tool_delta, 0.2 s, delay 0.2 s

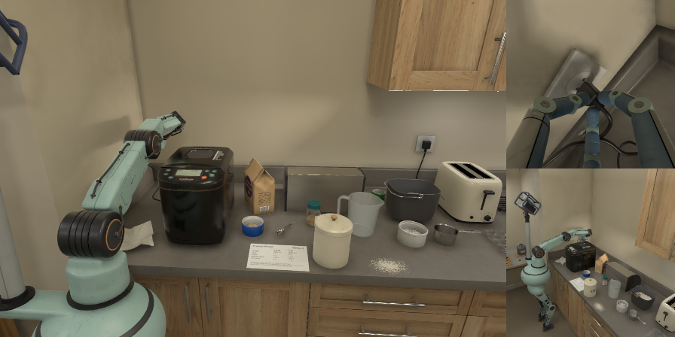R -536 483 1422, -73 67 16, 68 73 5, 15, tips 0 -11 145, 14 12 147, -13 11 146. Base. Camera 699, 0 37 93, 100 1 0

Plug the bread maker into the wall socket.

R499487519501500500488t500501500i493492496m506493497 B500500500
